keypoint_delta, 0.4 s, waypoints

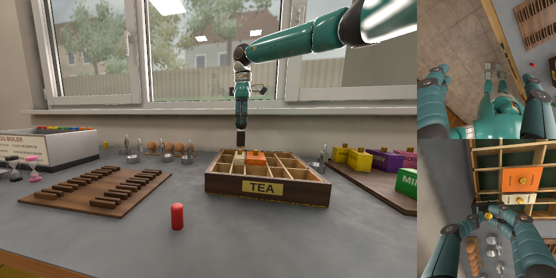R 123 38 580, 2 100 8, -23 8 -97, 3, tips 0 -10 145, 12 11 146, -12 9 146. L -378 -211 71, 0 100 0, 69 0 72, 126, tips 0 75 145, 12 -74 147, -12 -74 147. Base. Head -46 9. Camera 205, 0 16 99, 100 0 0

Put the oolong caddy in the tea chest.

R499524500500501496503500505t500510496i500492497m500492497 L500500500 B500500500
